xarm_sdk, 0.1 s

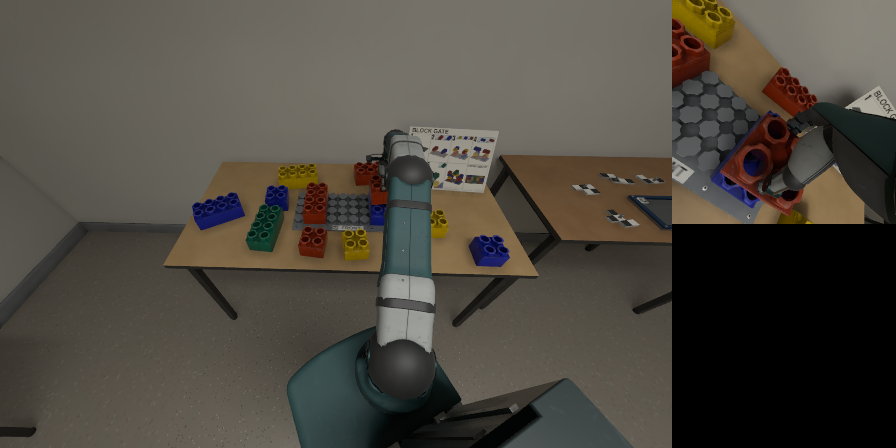R 668 -370 195, -22 7 -97, 87 -45 -23, 82, tips 15 0 124, 21 96 125, 4 97 125. Base. Camera 10 141 856, 60 -27 -75, -41 -91 0
arm.set_servo_cartesian([668.5, -370.3, 194.8, -166.8, 2.4, 63.3])
arm.set_gripper_position(723)
arm.move_thumb(14.6, 0.2, 124.0)
arm.move_index(20.9, 96.4, 125.3)
arm.move_middle(4.0, 97.4, 125.1)
base.move(0.0, 0.0, 0.0)

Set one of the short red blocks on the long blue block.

arm.set_servo_cartesian([669.4, -370.4, 194.4, -166.7, 2.4, 63.4])
arm.set_gripper_position(595)
arm.move_thumb(15.0, 17.9, 124.4)
arm.move_index(20.4, 82.7, 126.4)
arm.move_middle(4.1, 90.9, 125.1)
base.move(-18.9, 0.0, 0.2)
